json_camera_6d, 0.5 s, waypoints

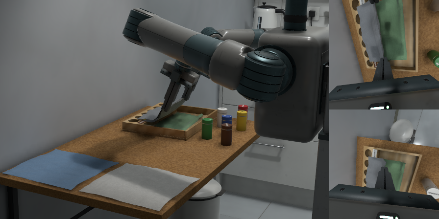R 85 -52 2191, -35 85 38, 84 47 -28, 2. L 5 -8 2025, -35 85 39, 84 47 -28, 2. Base. Camera 1365, 1 -97 -26
{"right": {"position": [0.085, -0.052, 2.191], "rotation": [0.418, -0.223, 0.881, 0.837, 0.472, -0.278], "gripper": 0.002}, "left": {"position": [0.005, -0.008, 2.025], "rotation": [0.420, -0.227, 0.879, 0.837, 0.472, -0.278], "gripper": 0.002}, "base": [0.000, 0.000, 0.000]}

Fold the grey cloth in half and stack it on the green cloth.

{"right": {"position": [0.129, -0.014, 2.181], "rotation": [0.419, -0.230, 0.878, 0.808, 0.536, -0.245], "gripper": 0.000}, "left": {"position": [0.050, 0.031, 2.013], "rotation": [0.420, -0.231, 0.877, 0.809, 0.534, -0.247], "gripper": 0.000}, "base": [0.000, 0.000, 0.000]}
